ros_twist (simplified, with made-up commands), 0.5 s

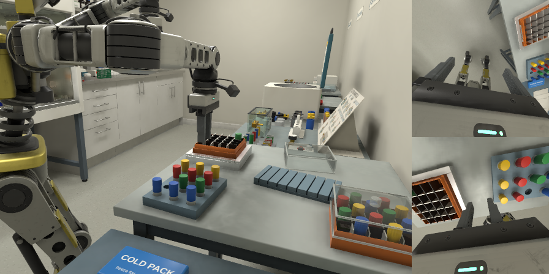R 420 -327 116, 1 0 -100, -78 -62 -1, 32. L 402 27 326, 0 0 -100, 0 -100 0, 110. Base. Camera 25 -983 337, 50 82 -28, 86 -51 3

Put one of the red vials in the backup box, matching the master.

right_twist: {linear: {x: -0.185, y: -0.071, z: -0.045}, angular: {x: 0.00, y: 0.00, z: 0.00}}
right_gripper: {position: 0.032}
left_twist: {linear: {x: 0.000, y: 0.000, z: 0.000}, angular: {x: 0.00, y: 0.00, z: 0.00}}
left_gripper: {position: 0.110}
cmd_vel: {linear: {x: 0.000, y: 0.000}, angular: {z: 0.000}}
